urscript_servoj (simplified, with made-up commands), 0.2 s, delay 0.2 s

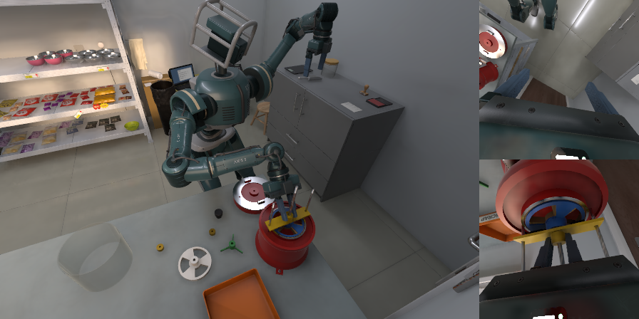R joints 83 43 -77 101 45 -89 76, 596 -242 178, 62 -25 -74, 38 92 0, 25. L joints -8 134 47 99 -38 109 -140, 317 270 441, 0 0 -100, 0 100 0, 110. Torso joints 341. Base. Camera 763 -653 775, -52 54 -66, 72 70 1
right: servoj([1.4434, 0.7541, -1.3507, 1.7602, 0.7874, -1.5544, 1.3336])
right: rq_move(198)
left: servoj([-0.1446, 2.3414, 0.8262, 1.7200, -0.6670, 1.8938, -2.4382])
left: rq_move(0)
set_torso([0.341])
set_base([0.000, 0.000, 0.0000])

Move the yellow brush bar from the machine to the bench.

right: servoj([1.5786, 0.7306, -1.3037, 1.7204, 0.8982, -1.6493, 1.2584])
right: rq_move(255)
left: servoj([-0.1450, 2.3440, 0.8264, 1.7160, -0.6660, 1.8951, -2.4397])
set_torso([0.340])
set_base([0.000, 0.000, 0.0001])
